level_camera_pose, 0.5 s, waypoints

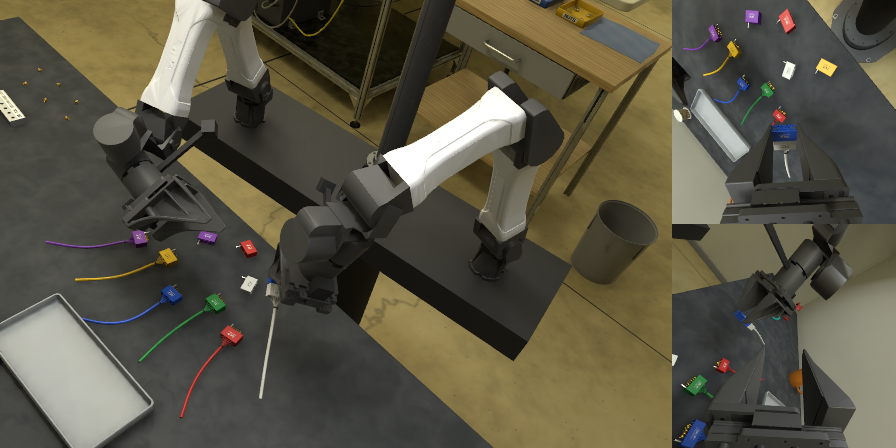R -60 654 626, 67 14 -73, -37 -79 -49, 50. L 55 724 599, -39 92 5, 91 38 15, 31. Camera 1659, 14 70 70, 98 -19 0
R485664406567514427463421451050 L514681400461592505591538515031

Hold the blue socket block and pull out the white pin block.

L509668397425559531567569530026
